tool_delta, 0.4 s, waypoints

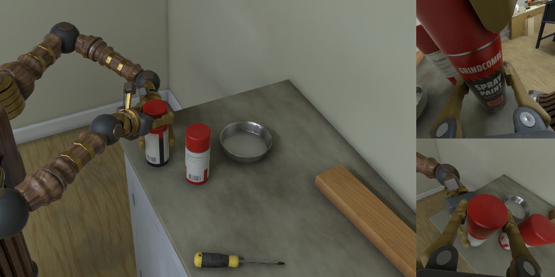R -102 895 1023, 47 42 78, 86 0 -52, 64. L -103 990 1015, 19 21 -96, -98 -1 -19, 64. Camera 1071, 3 69 72, 100 -4 0

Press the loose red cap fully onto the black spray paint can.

R498499500500500501489 L498501501500500500488
